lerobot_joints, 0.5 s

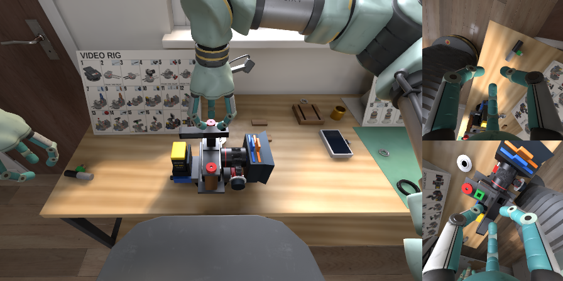R joints 105 14 -88 98 -112 115 46, 447 -3 245, -1 0 -100, -100 0 1, 34, tips 0 -29 153, 20 12 149, -19 11 149. L joints 130 77 -122 122 -115 111 56, 360 401 190, 0 0 -100, 65 76 0, 34, tips 0 24 146, 21 -13 146, -22 -12 146. Torso joints 295. Base. Head -1 49. Camera 103 2 567, 65 -1 -76, -1 -100 0
{"right_j1.pos": 105.3, "right_j2.pos": 14.5, "right_j3.pos": -87.6, "right_j4.pos": 98.0, "right_j5.pos": -112.3, "right_j6.pos": 114.8, "right_j7.pos": 46.4, "right_grip.pos": 24, "right_thumb_x.pos": 0.0, "right_thumb_y.pos": -28.7, "right_thumb_z.pos": 153.5, "right_index_x.pos": 20.4, "right_index_y.pos": 11.6, "right_index_z.pos": 148.9, "right_middle_x.pos": -19.3, "right_middle_y.pos": 11.4, "right_middle_z.pos": 148.8, "left_j1.pos": 130.3, "left_j2.pos": 77.0, "left_j3.pos": -122.5, "left_j4.pos": 122.3, "left_j5.pos": -115.4, "left_j6.pos": 111.3, "left_j7.pos": 56.2, "left_grip.pos": 24, "left_thumb_x.pos": 0.0, "left_thumb_y.pos": 24.5, "left_thumb_z.pos": 146.3, "left_index_x.pos": 21.4, "left_index_y.pos": -12.9, "left_index_z.pos": 146.3, "left_middle_x.pos": -21.7, "left_middle_y.pos": -12.1, "left_middle_z.pos": 146.4, "t1.pos": 294.8, "forward.pos": 0.0, "left.pos": 0.0, "turn_left.pos": 0.0, "pan.pos": -0.5, "tilt.pos": 48.9}

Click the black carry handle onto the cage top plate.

{"right_j1.pos": 104.9, "right_j2.pos": 14.5, "right_j3.pos": -87.7, "right_j4.pos": 98.3, "right_j5.pos": -112.5, "right_j6.pos": 114.5, "right_j7.pos": 46.7, "right_grip.pos": 8, "right_thumb_x.pos": 0.0, "right_thumb_y.pos": -13.5, "right_thumb_z.pos": 146.4, "right_index_x.pos": 12.0, "right_index_y.pos": 6.7, "right_index_z.pos": 146.4, "right_middle_x.pos": -11.9, "right_middle_y.pos": 6.7, "right_middle_z.pos": 146.8, "left_j1.pos": 130.3, "left_j2.pos": 77.0, "left_j3.pos": -122.5, "left_j4.pos": 122.3, "left_j5.pos": -115.4, "left_j6.pos": 111.3, "left_j7.pos": 56.2, "left_grip.pos": 24, "left_thumb_x.pos": 0.0, "left_thumb_y.pos": 24.0, "left_thumb_z.pos": 146.2, "left_index_x.pos": 21.0, "left_index_y.pos": -12.8, "left_index_z.pos": 146.2, "left_middle_x.pos": -21.1, "left_middle_y.pos": -11.5, "left_middle_z.pos": 146.5, "t1.pos": 294.8, "forward.pos": 0.1, "left.pos": 0.0, "turn_left.pos": 0.0, "pan.pos": -0.5, "tilt.pos": 48.9}
